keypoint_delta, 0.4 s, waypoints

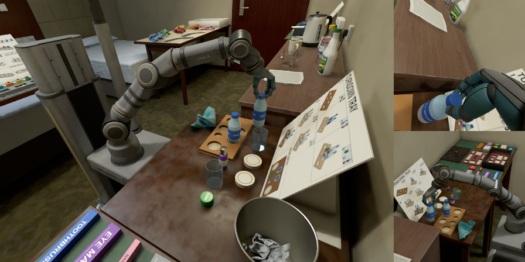R 220 313 646, 0 100 0, 97 0 26, 20, tips 13 22 105, 17 55 105, 4 53 105. Base. Camera 481, -4 58 81, 100 7 0

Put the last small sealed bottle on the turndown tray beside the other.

R425501491514500500483500502t501517495i499489497m500494498 B500500500
